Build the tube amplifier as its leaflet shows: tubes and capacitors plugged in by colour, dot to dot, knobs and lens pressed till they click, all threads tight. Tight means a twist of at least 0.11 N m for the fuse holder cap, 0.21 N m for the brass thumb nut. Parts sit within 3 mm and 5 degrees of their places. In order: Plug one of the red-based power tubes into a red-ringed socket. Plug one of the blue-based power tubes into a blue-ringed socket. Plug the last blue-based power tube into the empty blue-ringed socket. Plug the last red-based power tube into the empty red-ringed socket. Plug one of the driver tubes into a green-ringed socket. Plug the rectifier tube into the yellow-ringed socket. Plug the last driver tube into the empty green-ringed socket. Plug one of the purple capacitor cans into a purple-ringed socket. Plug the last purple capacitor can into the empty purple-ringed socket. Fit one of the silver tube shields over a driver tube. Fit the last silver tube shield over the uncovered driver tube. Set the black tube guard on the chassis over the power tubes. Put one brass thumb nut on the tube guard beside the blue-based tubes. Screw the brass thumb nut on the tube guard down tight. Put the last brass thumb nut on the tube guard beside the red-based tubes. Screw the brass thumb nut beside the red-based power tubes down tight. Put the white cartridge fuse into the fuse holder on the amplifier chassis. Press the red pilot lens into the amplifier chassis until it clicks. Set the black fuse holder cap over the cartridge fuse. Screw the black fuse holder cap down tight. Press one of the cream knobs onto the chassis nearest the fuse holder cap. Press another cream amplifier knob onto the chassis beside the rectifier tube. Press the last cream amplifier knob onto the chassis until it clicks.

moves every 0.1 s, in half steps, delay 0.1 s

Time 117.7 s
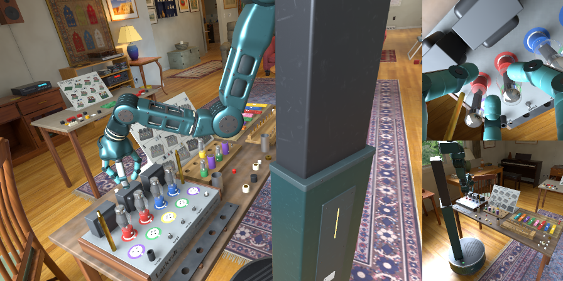C527 R420608413498600500597502476035t500474652i523513652m478513651e501570416

R531512619502558501500
R538512616502562501500
R545514616501566498500
R552514612501568498500
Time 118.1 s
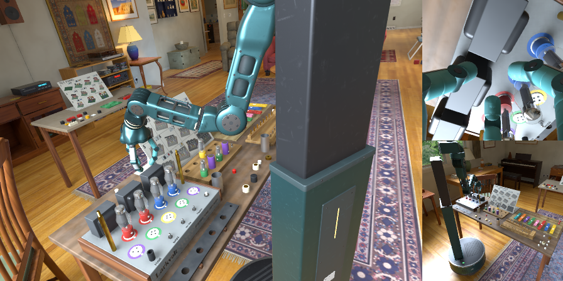C527 R427611439498600500578501437037t500473652i523513652m477513652e505571422

R559516608503570499500
R568516601503570499500
R574514598501570498500
R582514593501568498500
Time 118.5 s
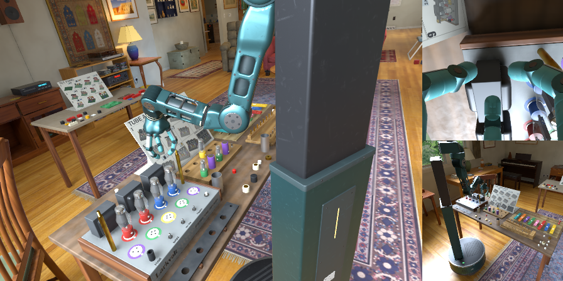C527 R441614462499600501536501407037t500473652i523513652m477513652e509572426

R589514588501566498500
R593516581503562499500
R597516576503558499500
R601520569501552498500
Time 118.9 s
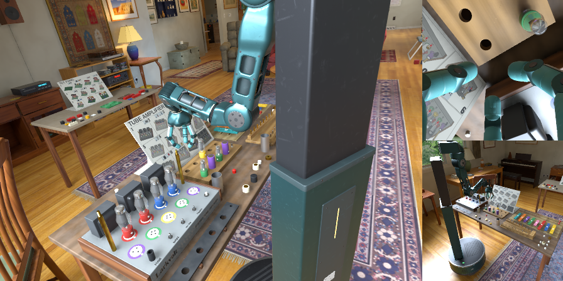C527 R460617480499600501488501401037t500473652i523513652m477513652e514573430

R602524563501546498500
R598530554502540497500
R585534544501532498500
R565536532501522498500
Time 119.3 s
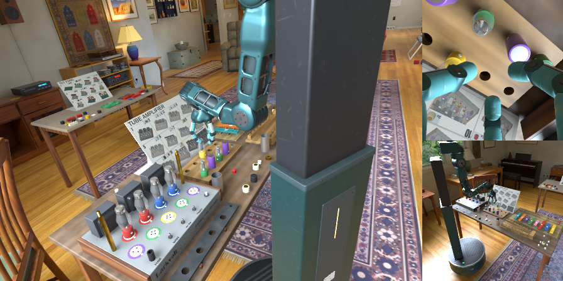C527 R482622493500600501456501410037t500473652i523513652m477513652e520574431

R541534517501514498500
R518526509501508498500
R505512503
hold
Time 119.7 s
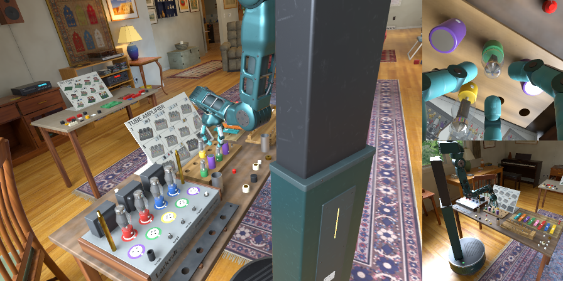C527 R489629497501600501448501415037t500473652i523513652m477513652e522574431

hold
R502514501t500505500i496498500m503498501
R502526501
R502526501t500505500i496497500m504498500
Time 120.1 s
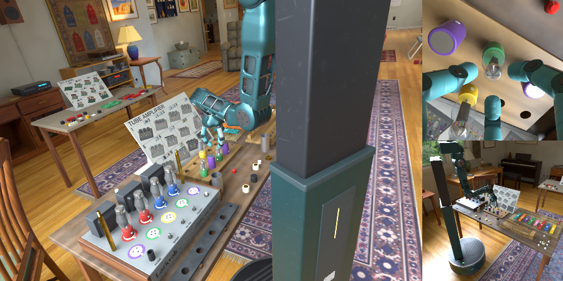C527 R490631497501600501448502415034t500475653i522513653m477513652e522574431

R500522500t500505500i496497500m505497500
R500514500t500505500i496497500m505497500
R500506500t500505500i496497500
Rt500505500i495497500m505497500
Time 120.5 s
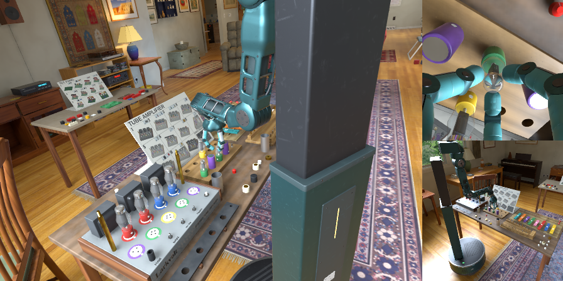C527 R490635497501600501448502415022t500482653i517510653m483510653e522574431

Rt500501500i499500500m505497500
Rt500499500m505497500
Rm505497499
Rt500507497i491495496m506496496
R500498500t500516493i481489490m516491489
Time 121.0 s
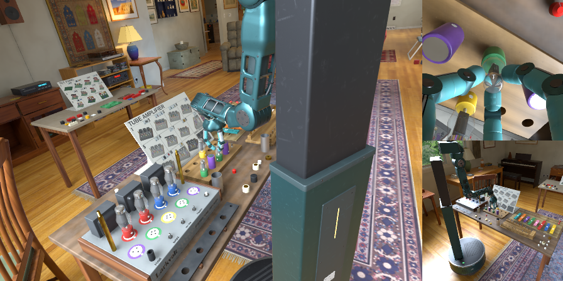C527 R490635497501600501448502415018t500482653i517510653m487507653e522574431

R500484500t500519491i477486486m520488486
R501464498500498500500
R501440491500490500500
R500424477500478500500i477487486
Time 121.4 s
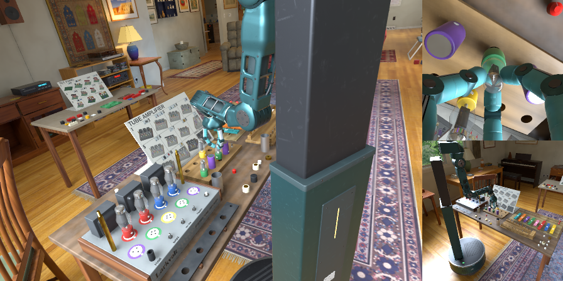C527 R490631497501600502448502414014t500484652i515509653m489506652e522574430

R499422448500466500500t500519490i476486485m521488486
R497430419498456499500t500521488i473485482m523487483
R492448397498448499500t500523487i471483479m526485481
R484470386498442499500t500524486m526485480
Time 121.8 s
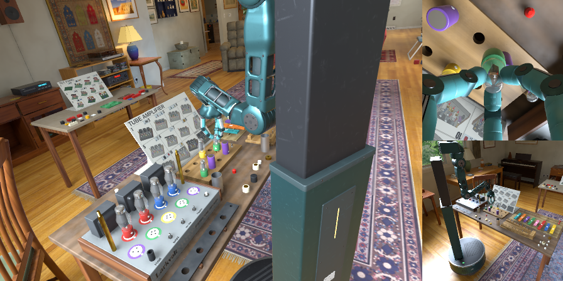C527 R489615487501600502470502405014t500484652i515509653m489506652e528575423

R477488382497438501500i470483479
R470500382497434501500
R464508385497432501500
R456514387497432501500
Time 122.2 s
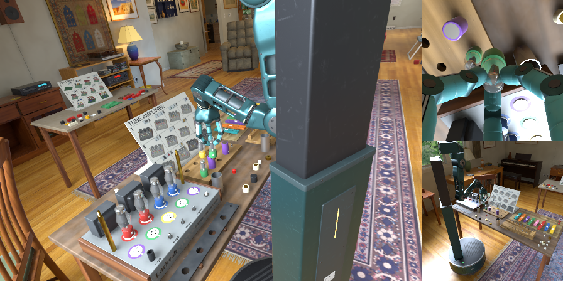C527 R485611462500600502515502401014t500484652i515509652m489506651e543574414

R446516391497434501500
R439516396497436501500
R432516399497440501500
R429518404497448501500i470483478m525486481
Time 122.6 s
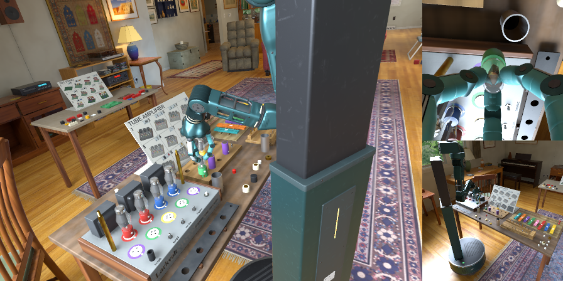C527 R474614439500600502560502420013t500484652i515509652m489506651e548573420

R433518418497458501500
R438518433497468501500
R453518451497480501500
R467514469497488501500
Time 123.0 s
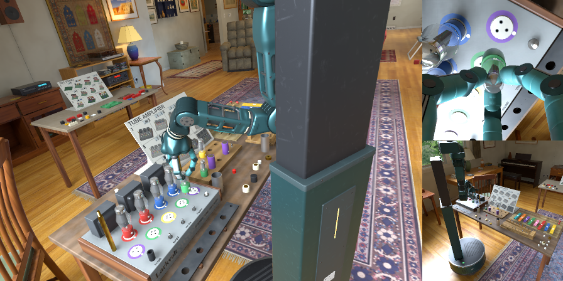C527 R460617421500600502582501443014t500484652i515509652m489506651e538575422

R484508484499494502500
R496504495499498502500
R500500500
hold
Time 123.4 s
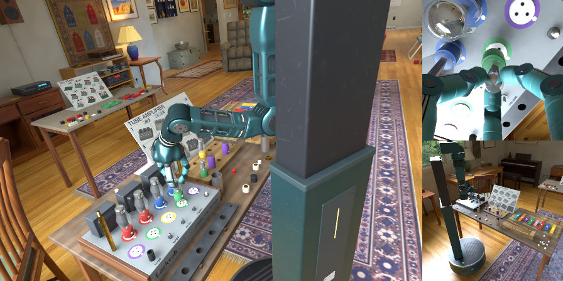C527 R455619417499600501585501448014t500484652i515509652m489506651e534575421

hold
R504502498506500501500i470484478m525486482
R509504493511500502500
R509506493511500502500i469484478m525487482
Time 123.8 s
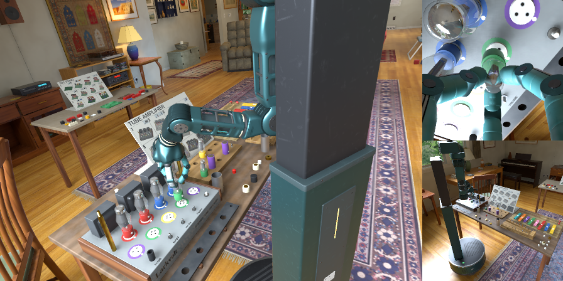C527 R455619417499600503585503448014t500484652i515509652m489506651e534575422

R505508499
R502510501
R499512502i469484478m525487482
R500512500i469484478m525487482
